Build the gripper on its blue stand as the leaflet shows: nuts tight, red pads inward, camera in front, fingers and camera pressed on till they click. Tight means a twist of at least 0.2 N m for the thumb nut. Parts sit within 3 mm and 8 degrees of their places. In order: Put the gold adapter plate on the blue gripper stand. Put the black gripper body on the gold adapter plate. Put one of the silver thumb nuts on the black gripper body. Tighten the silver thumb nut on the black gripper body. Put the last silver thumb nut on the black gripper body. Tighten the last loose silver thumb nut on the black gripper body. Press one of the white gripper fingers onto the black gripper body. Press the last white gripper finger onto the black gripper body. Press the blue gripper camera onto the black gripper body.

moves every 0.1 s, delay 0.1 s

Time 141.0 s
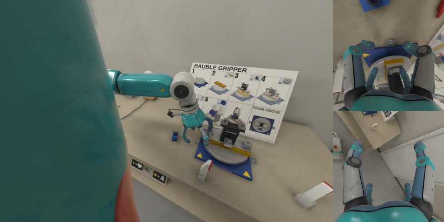C533 R601485178524567570597487479126t500427623i572500623m500572623r428500623e564504098 L532579324537593501471510595080t500547623i546500623m500454624r446500623e441527336 E560533

L495498465
L487498479r515500500
L485498505
L488500520r502500500e488487509
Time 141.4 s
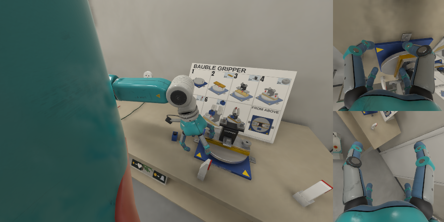C533 R601485177524566571597487479126t500427623i572500623m500572623r428500623e564504099 L529579319537593499475512596080t500547623i546500623m500454624r454500623e439528336 E560533

L497499524
L503499525r496500501
L509500521r492500501
L513499509r492500501
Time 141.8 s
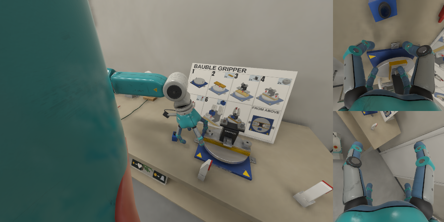C533 R601485177524566571597487479126t500427623i572500623m500572623r428500623e564504099 L529579328537593498475512596080t500547623i546500623m500454624r456500623e438524339 E560533

L513499494r497500500
L509498481
L503499474r501500500
L498499468r504500500
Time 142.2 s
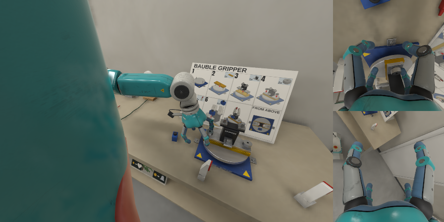C533 R601485178524567571597487479126t500427623i572500623m500572623r428500623e564504099 L533579323537593499474512596080t500547623i546500623m500454624r445500623e442527337 E560533

L491499475r511500500
L485499489r512500500
L486499507r504500500
L490499518r500500499
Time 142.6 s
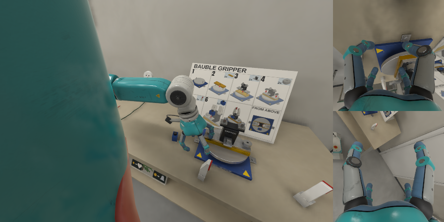C533 R601485177524566571597487479126t500427623i572500623m500572623r428500623e564504099 L528579319537593498475512596080t500547623i546500623m500454624r456500623e438528336 E560533

L497499523r498500500e494487511
L502499526
L509499522r492500501
L514499509r493500501
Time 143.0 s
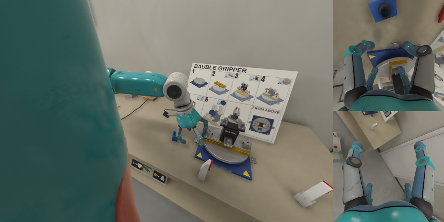C533 R601485177524566571597487479126t500427623i572500623m500572623r428500623e564504099 L529579328537593498475512596080t500547623i546500623m500454624r455500623e438523339 E560533

L519498495r497500500
L520496487r500500499
L513497490r501500500
L505498496
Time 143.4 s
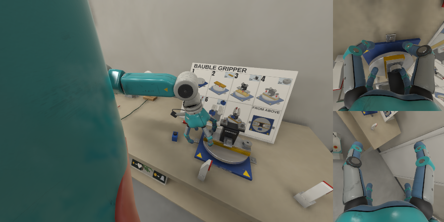C533 R601485177524566571597487479126t500427623i572500623m500572623r428500623e564504099 L536578325537593498475512596080t500547623i546500623m500454624r453500623e445526339 E560533

hold
hold
L503494501499500502500t500496500i496500500m500504500r504500500
L507489502498500505500t500488500i488500500m500511500r512500500
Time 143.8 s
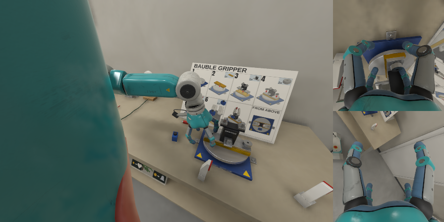C533 R601485177524566571597487479126t500427623i572500623m500572623r428500623e564504099 L537577325535594498475512596075t500544623i544500623m500456624r455500623e447526339 E560533

L507487503498500506500t500488500i488500500m500512500r512500500
L505489502498501505500t500488500i488500500m500512500r512500500
L503491501498501504500t500497500i497500500m500503500r503500500
L503493501498500504500t500490497i485500496m500515496r515500496
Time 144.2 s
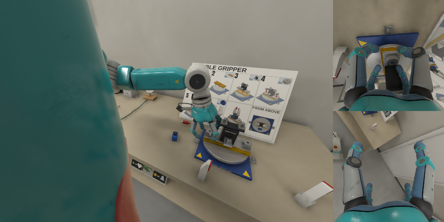C533 R601485178524566571597487479126t500427623i572500623m500572623r428500623e564504099 L539573326529596495475513596052t500532623i533500623m500467624r466500624e453524341 E560533

L504495501498500505500t500496500i496500500m500505500r504500500
L505495502499500505500t500496500i496500500m500504500r504500500
L504496502499500505500t500490497i485500495m500515495r515500495
L502497501498501504500t500500501i500500501m500500501r501500500
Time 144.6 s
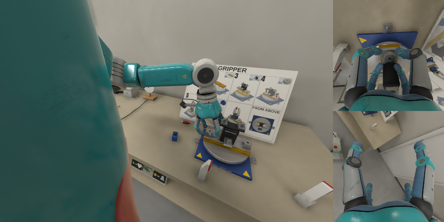C533 R601485178524566571597487479126t500427623i572500623m500572623r428500623e564504099 L541572326522597493474513596035t500525622i524500622m500476622r476500622e458523342 E560533

L501498500498501504500m500497501
L501499500499500504500t500505502
L501502500499498503500
L500505500500495501500i501500500
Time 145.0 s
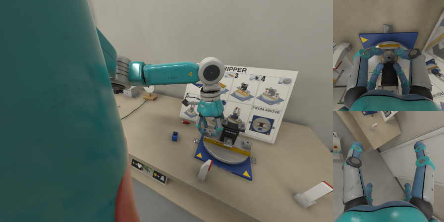C533 R601485177524566571597487479126t500427623i572500623m500572623r428500623e564504099 L541572326516598491473513595040t500527623i527500623m500474623r474500623e461523342 E560533

L499505499501488499500
L499503499502482499500
L500501499501486499500
L500500500
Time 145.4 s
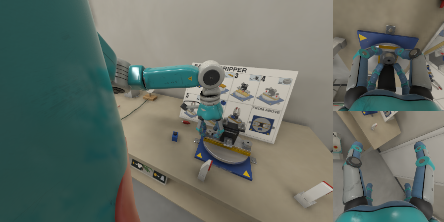C533 R601485177524566571597487479126t500427623i572500623m500572623r428500623e564504099 L541574326519598496455512588041t500527623i527500623m500473623r474500623e460525340 E560533

hold
hold
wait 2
Lt500495500i495500500m500505500r504500500
hold
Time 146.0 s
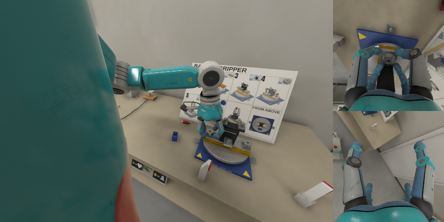C533 R601485178524566571597487479126t500427623i572500623m500572623r428500623e564504099 L541574326519598496454512588039t500526623i527500623m500474623r474500623e460525340 E560533

Lt500495500i499500500r504500500
Lt500495500i500500499m500505500r504500500
Lt500495500m500505500r504500500
Lt500495500m500505500r504500500
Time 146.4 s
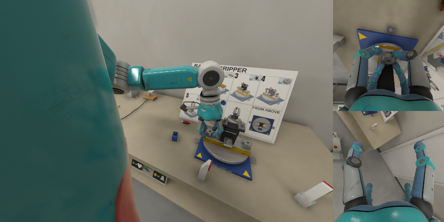C533 R601485178524566571597487479126t500427623i572500623m500572623r428500623e564504099 L541574326519598496454512588026t500519623i527500623m500480623r479500623e460525340 E560533

Lt500495500m500505500r504500500
Lt500500499m500505500r504500500
Lm500500499r504500500
Lt500486493i482500493m500518490r516500492
Lt500473485i466500481m500533477r531500478
Lt500467476i455500466m500541463r540500463
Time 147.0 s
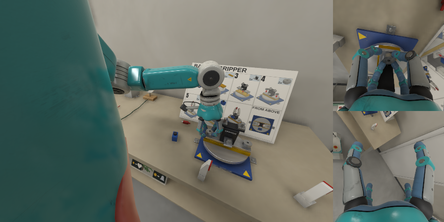C533 R601485178524566571597487479126t500427623i572500623m500572623r428500623e564504099 L541574326519598496454512588019t500517623i527500623m500484623r483500623e460525340 E560533

Lr539500464
Lm500540464r539500465
hold
Lt500469477
hold
L499498500500504499500
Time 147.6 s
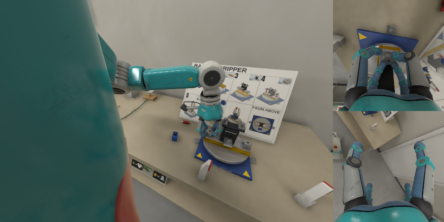C533 R601485178524566571597487479126t500427623i572500623m500572623r428500623e564504099 L541574326518598496454512588018t500516623i527500623m500484622r484500622e460525340 E560533

L500498500500510499500
L500499500500516499500
L500499500499521500500
L500498500499521500500
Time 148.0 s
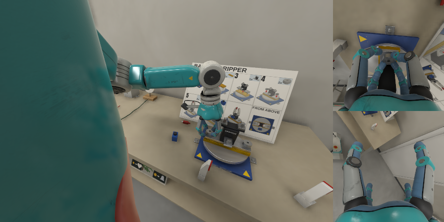C533 R601485178524566571597487479126t500427623i572500623m500572623r428500623e564504099 L541574327516598492469513594018t500516622i527500623m500484623r484500622e462523342 E560533

L499498499499520500500t500470478i472500480m501541462
L499498499499515500500
hold
hold
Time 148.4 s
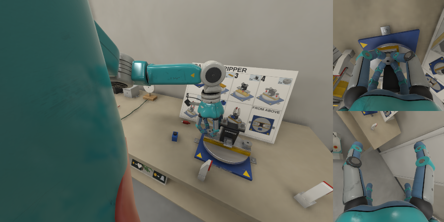C533 R601485178524566571597487479126t500427623i572500623m500572623r428500623e564504099 L541574327513598487491514599018t500515622i517500619m500484623r485500622e463521343 E560533

hold
Lt500483491i484500492m500525485r523500486
L499498499500499500500t500501500i499500500m500501500r501500500
Lt500501500i501500500m500499500r499500500
L499499498500498499500t500502500i502500500m500498500r498500500
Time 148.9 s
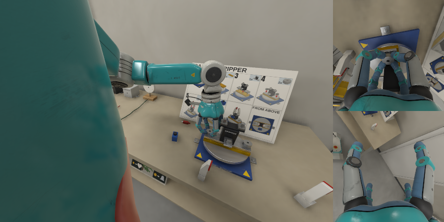C533 R601485177524566571597487479126t500427623i572500623m500572623r428500623e564504099 L541574327513598487490514598023t500518623i518500620m500481624r482500623e463521343 E560533

Lt500503499i503500499m500497499r498500499
L499499499500497500500t500506500i507500501m500493500r494500500
L500499500500489500500t500507500i507500502m500494500r493500500
L500499500501481499500t500505501i505500503
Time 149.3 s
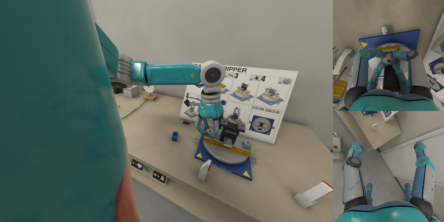C533 R601485177524566571597487479126t500427623i572500623m500572623r428500623e564504099 L541574327515598489482514597034t500523623i524500621m500476623r477500623e462522343 E560533

L499499499502477499500t500502500i501500502r498500500
L498499499502478499500
L499499500501486499500i499500501
hold
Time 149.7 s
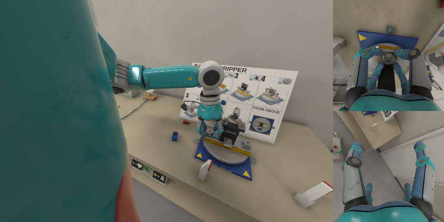C533 R601485178524566571597487479126t500427623i572500623m500572623r428500623e564504099 L541574327519598496455512589037t500525623i525500622m500475623r475500623e460525340 E560533

L500499500500499500500
Li501500501
hold
Lt500497501i496500501m500505500r503500501
Lt500496500i495500500r504500500
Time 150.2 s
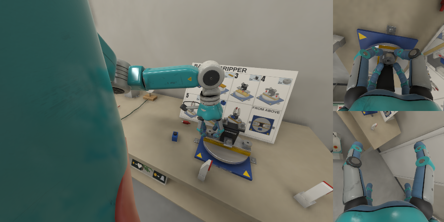C533 R601485178524566571597487479126t500427623i572500623m500572623r428500623e564504099 L541574327518598496454512588036t500525623i524500623m500476623r475500623e460525340 E560533

Lt500496500i495500500m500506500r505500500
Lt500495500i494500500m500506500r505500500
Lt500495500i495500500m500506500r505500500
Lt500495500i499500500m500506499r505500500
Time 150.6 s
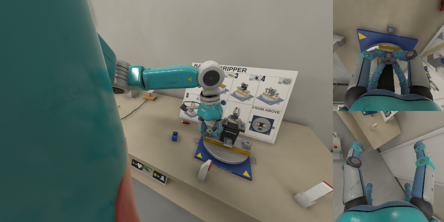C533 R601485178524566571597487479126t500427623i572500623m500572623r428500623e564504099 L541574327518598496454512588024t500519623i519500624m500482624r481500624e460525340 E560533

Lt500499499i497500499m500503498r502500499
Lt500487493i480500489m500521488r520500489
Lt500476484i465500475m500535474r534500475
Lt500469477i459500462m500542461r541500463
Lt500471478i460500464m500541462r540500464
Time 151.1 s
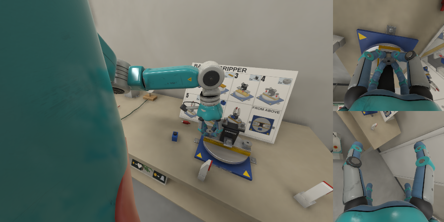C533 R601485178524566571597487479126t500427623i572500623m500572623r428500623e564504099 L541574326518598496455512588019t500517622i516500622m500484623r483500622e460525340 E560533

Li461500465
Lt500472479
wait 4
L500497500
hold
hold
L500497500500505500500
L500497500499511500500
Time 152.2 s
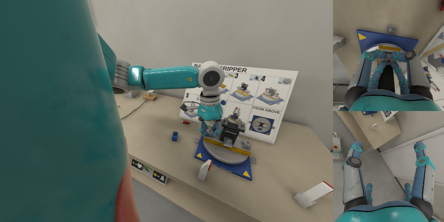C533 R601485178524566571597487479126t500427623i572500623m500572623r428500623e564504099 L541574327518598495458512590019t500516621i516500622m500484623r483500622e460525340 E560533

L500497500499513500500
L500497500499512500500
L500497500500508500500
hold
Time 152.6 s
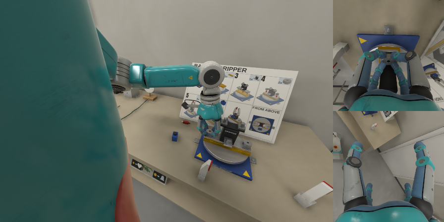C533 R601485178524566571597487479126t500427623i572500623m500572623r428500623e564504099 L541574327516598491472513595018t500516621i516500622m500484623r484500622e461523342 E560533

hold
L499497500500501499500t500479487i468500476m500534474r532500476
Lt500492496i487500494m500514493r513500494
Lt500501500i501500500m500499500r499500500
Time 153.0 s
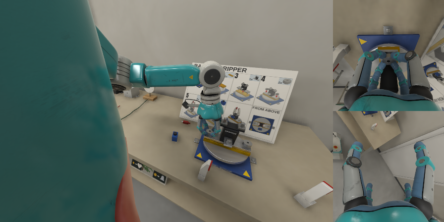C533 R601485178524566571597487479126t500427623i572500623m500572623r428500623e564504099 L541574327516598491473513595018t500516621i516500622m500484623r484500622e461523342 E560533

Lt500502500i502500500m500498500r498500500
Lt500503500i502500500m500498500r498500500
Lt500503499i503500499m500497499r497500499
Lt500509501i509500500m500490500r491500500
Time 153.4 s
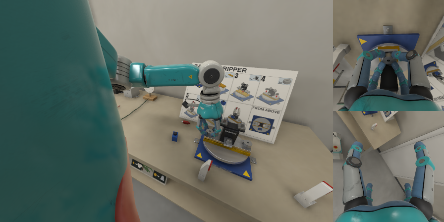C533 R601485178524566571597487479126t500427623i572500623m500572623r428500623e564504099 L541574327517598491474513596025t500519622i519500623m500481623r481500623e461523342 E560533

Lt500507502m500491500
hold
Lt500502501
hold
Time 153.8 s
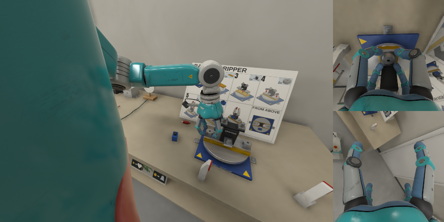C533 R601485178524566571597487479126t500427623i572500623m500572623r428500623e564504099 L541574327517598491474513596042t500528623i528500623m500472623r472500623e461523342 E560533

Lt500501500
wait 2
L500497499
L498489500
L496479502
L492466504
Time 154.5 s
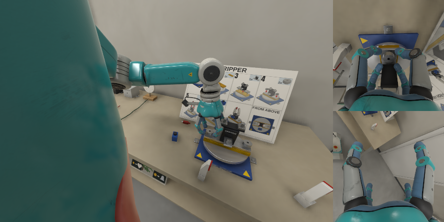C533 R601485178524566571597487479126t500427623i572500623m500572623r428500623e564504099 L541570327517598491474513596043t500528623i528500623m500472623r472500623e460521343 E560533

L490456504
L490454504
L491460504
L495476502
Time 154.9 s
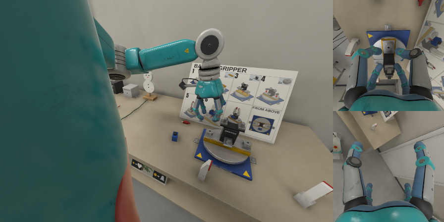C533 R601485178524566571597487479126t500427623i572500623m500572623r428500623e564504099 L537551329517598491474513596043t500528623i528500623m500472623r472500623e459514348 E560533

L498491500
hold
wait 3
L500500500
hold
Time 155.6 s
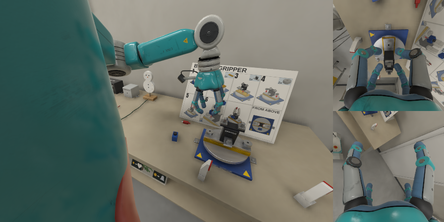C533 R601485177524566571597487479126t500427623i572500623m500572623r428500623e564504099 L536550329517598491474513596043t500528623i528500623m500472623r472500623e459513349 E560533

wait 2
Lt500503501i504500502m500498501r496500501
Lt500513503i517500504m500487503r482500503
Lt500525503i538500501m500472503r454500499
Lt500535500i556500489m500463500r445500490
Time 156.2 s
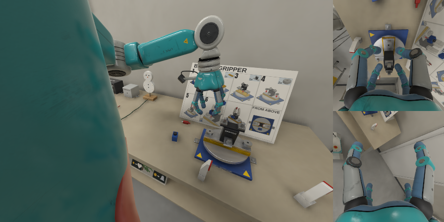C533 R601485178524566571597487479126t500427623i572500623m500572623r428500623e564504099 L536550329517598491474513596059t500536626i538500626m500464626r461500626e459513349 E560533

Lt500531497m500468497r457500486
Lt500520496m500481496
Li511500493r488500492
Li510500492
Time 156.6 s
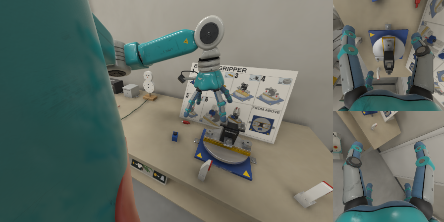C533 R601485178524566571597487479126t500427623i572500623m500572623r428500623e564504099 L536550329517598491474513596126t500571624i588500615m500429624r412500614e459513349 E560533

Lr495500497
L498500495500502500500t500489500m500508500r496500497
L496503488501506499500t500487500m500512500
L494505478503511497500t500488500m500511500r499500499
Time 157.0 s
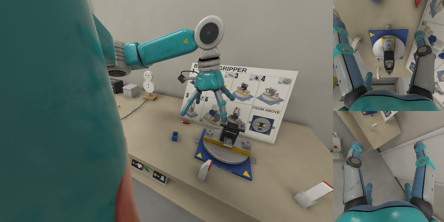C533 R601485178524566571597487479126t500427623i572500623m500572623r428500623e564504099 L536551328516598491476513596120t500566624i596500609m500433624r404500609e458514349 E560533

L492506470505517495500t500492500m500510499
L491506465507524493500t500494500m500510499
L489505460509530493500t500495500m500511500
L489503458507532493500t500495500m500512500
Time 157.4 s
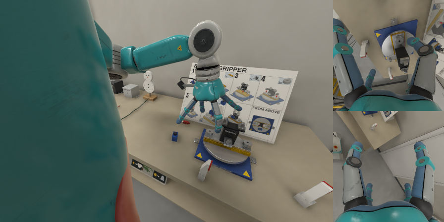C533 R601485178524566571597487479126t500427623i572500623m500572623r428500623e564504099 L533554315522597493505506600095t500555623i596500608m500447623r405500610e456516347 E560533

L489502459501532494500t500494500m500512500
L490506464498529495500t500492500m500512500
L492513471498523495500t500492500m500505500
L495518480499516495500t500492500m500505500
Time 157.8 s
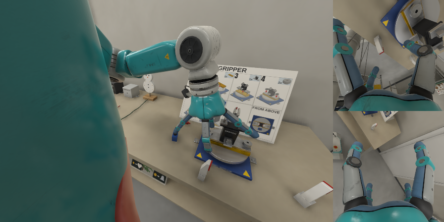C533 R601485178524566571597487479126t500427623i572500623m500572623r428500623e564504099 L528556298526595484548501587074t500547623i596500608m500460623r405500610e455518346 E560533

L497520490499508497500t500492500m500504500
L499515497500503499500t500497499m500506499
Lt500486497i497500503m500522494r501500500
L500501501t500498500i500500501m500503500r498500498
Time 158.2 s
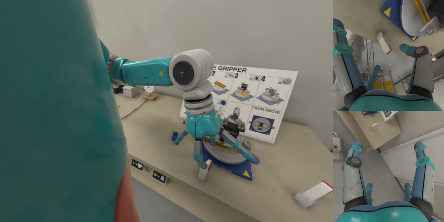C533 R601485177524566571597487479126t500427623i572500623m500572623r428500623e564504099 L527563294528594481558500581060t500539623i596500608m500466623r405500610e452521344 E560533

Lt500499501m500495501r497500497
Lr498500498
Li501500499m500494501r498500498
L500501499i502500498
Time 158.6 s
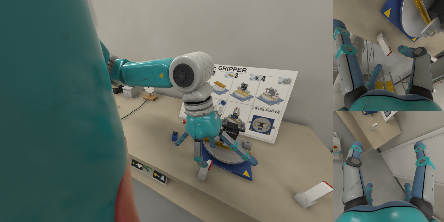C533 R601485177524566571597487479126t500427623i572500623m500572623r428500623e564504099 L527564295528594481558500582056t500536623i595500610m500466623r407500611e452521344 E560533

L500504499r498500498
L500510499
L501516500
L500521500r498500498
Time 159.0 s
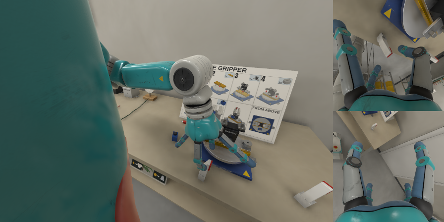C533 R601485178524566571597487479126t500427623i572500623m500572623r428500623e564504099 L528567294528594481558500582057t500536623i595500610m500465623r408500613e452523342 E560533

L500522500r498500498
L500518500
L499513500
L499506500r496500497
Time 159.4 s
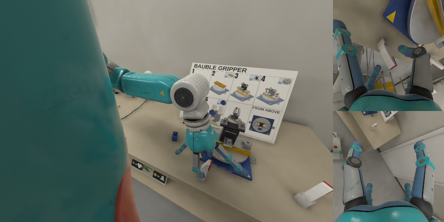C533 R601485177524566571597487479126t500427623i572500623m500572623r428500623e564504099 L528577294528594481558500582057t500536623i595500610m500465623r410500614e450525340 E560533

L500501500
hold
Lr497500497
Lt500497500m500503500r497500497
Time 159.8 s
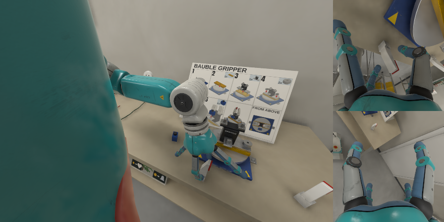C533 R601485178524566571597487479126t500427623i572500623m500572623r428500623e564504099 L528577294528594481558500582057t500536623i595500610m500465623r407500611e450525340 E560533

Lt500495500m500505500
Lt500495500m500505500
Lt500495500m500505500
Lt500495500m500505500
Lt500495500m500505500
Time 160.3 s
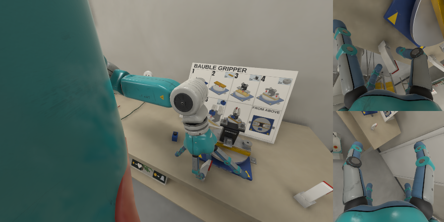C533 R601485177524566571597487479126t500427623i572500623m500572623r428500623e564504099 L528577294528594481558500582045t500529623i595500610m500471623r407500611e450525340 E560533

Lt500495500m500505500
Lt500495500m500505500
Lt500495500m500505500
Lt500495500m500505500
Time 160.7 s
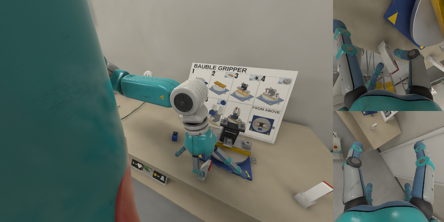C533 R601485177524566571597487479126t500427623i572500623m500572623r428500623e564504099 L528577294528594481558500582033t500523623i595500610m500476623r407500611e450525340 E560533

Lt500495500i501500499m500505500
Lt500495500m500505500
Lt500495500m500505500
Lt500495500m500506500
